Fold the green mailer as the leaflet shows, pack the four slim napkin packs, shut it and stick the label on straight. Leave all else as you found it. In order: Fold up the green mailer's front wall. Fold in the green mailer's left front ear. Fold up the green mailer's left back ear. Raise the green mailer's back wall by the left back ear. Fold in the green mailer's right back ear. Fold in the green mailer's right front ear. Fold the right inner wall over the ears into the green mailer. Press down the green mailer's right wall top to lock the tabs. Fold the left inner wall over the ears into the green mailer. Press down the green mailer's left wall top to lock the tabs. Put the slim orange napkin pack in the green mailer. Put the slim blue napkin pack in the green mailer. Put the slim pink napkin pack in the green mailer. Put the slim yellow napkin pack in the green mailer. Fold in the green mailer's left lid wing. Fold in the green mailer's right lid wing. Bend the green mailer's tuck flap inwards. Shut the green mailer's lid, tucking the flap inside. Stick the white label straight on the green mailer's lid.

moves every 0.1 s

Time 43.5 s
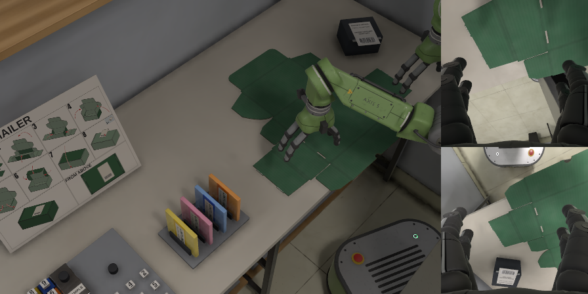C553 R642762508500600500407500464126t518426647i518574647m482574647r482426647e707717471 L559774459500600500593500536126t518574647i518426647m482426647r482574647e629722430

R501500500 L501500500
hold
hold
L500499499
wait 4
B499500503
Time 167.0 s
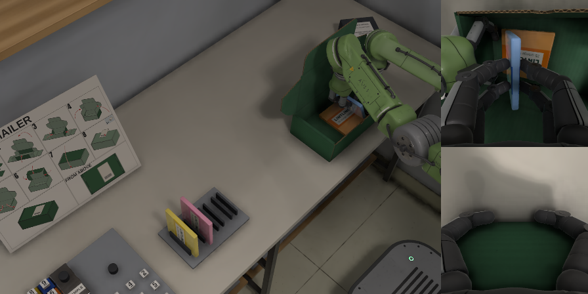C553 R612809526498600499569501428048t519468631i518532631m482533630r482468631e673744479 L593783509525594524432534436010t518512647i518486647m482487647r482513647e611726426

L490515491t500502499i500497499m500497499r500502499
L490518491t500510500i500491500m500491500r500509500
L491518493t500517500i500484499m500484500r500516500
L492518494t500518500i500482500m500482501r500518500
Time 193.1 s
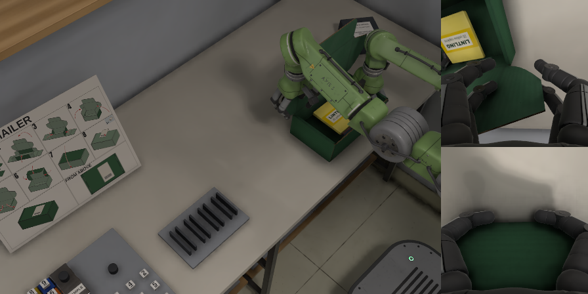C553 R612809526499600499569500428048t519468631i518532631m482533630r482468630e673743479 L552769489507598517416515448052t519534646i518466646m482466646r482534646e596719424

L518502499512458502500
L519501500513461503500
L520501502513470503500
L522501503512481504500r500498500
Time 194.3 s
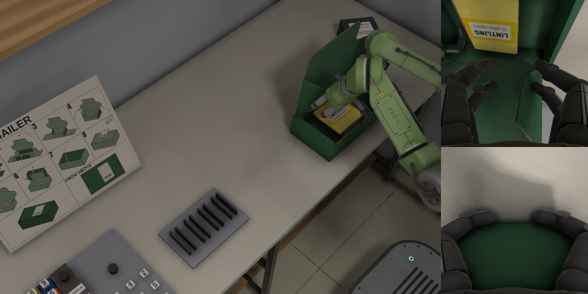C553 R612809526498600500569501428048t519468631i518532631m482532630r482467630e673743479 L576773497481588545425516436052t519534646i518466646m482466646r482533646e622735402

L504512522501506505500r500495500
L500510522501505504500
L494509520500506504500
L491507519498508504500r500498500
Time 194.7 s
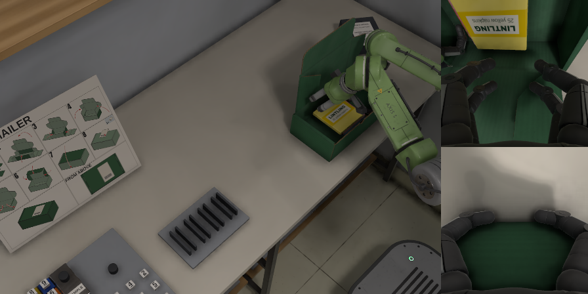C553 R612809526498600500569501428048t519468631i518532631m482532630r482467631e673743479 L576777505480586547419511443052t519534646i518466646m482466646r482530646e620737407

L489506515497508504500
L488504511497508503500r500500501
Rr500500503 L491502507r500502500
Rm500501505 L497501503r500504501
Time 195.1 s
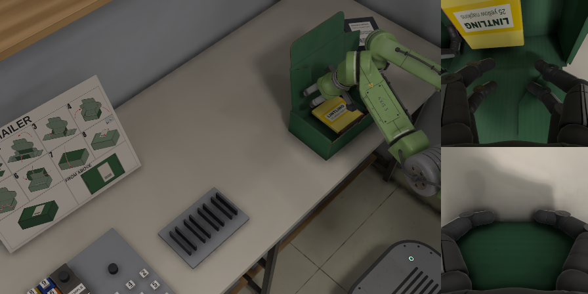C553 R612809526498600500569501428048t519468631i518532631m482531630r482467631e673743479 L572778509481587545414507450052t519534646i518466646m482466646r482527646e617736412

L506499495501496498500r500506501
Rm500502505 L512496487502492495500r500507501
L514491479500491493500r500507501
L512486473498492492500r500506500
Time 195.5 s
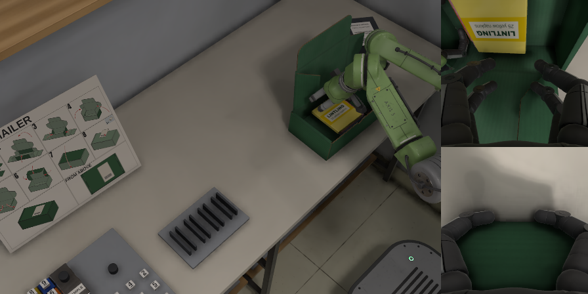C553 R612809526498600500569501428048t519468631i518532631m482532630r482468631e673743479 L577775502482588544420513442052t519534646i518466646m482466646r482534647e620736408

L506484468496494492500r500504500
Rm500502505 L501485464494496492500r500502500e502493487
Rm500503504 L498490461490498490500r500499500e499492492
Re501505498 L498495462488499488500r500498500
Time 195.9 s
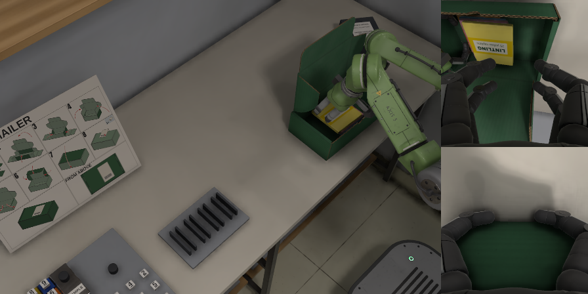C553 R612809526498600500569501428048t519468631i518532631m482532630r482468631e673743479 L578770487492593535424517437052t519534646i518466646m482466646r482537647e621733402

L499499475491499492500r500497500
hold
Rm500503505 L500501499498500499500
hold
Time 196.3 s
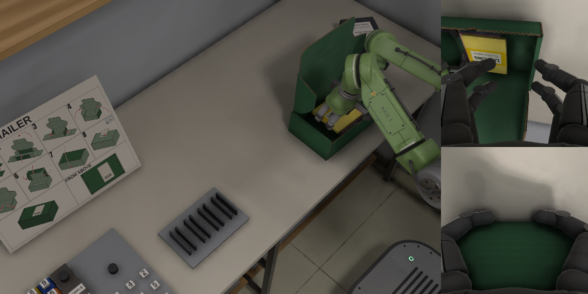C553 R612809526498600500569501428048t519468631i518532631m482532630r482468631e673743479 L578770482496596529425517436052t519534646i518466646m482466646r482534647e620731402

Rr500498503 L500500500
R505514497 L499501499499500500500
R507516496501500497500 L494507496493500499500
R509517496501500496500r500498502 L488515492486501498500
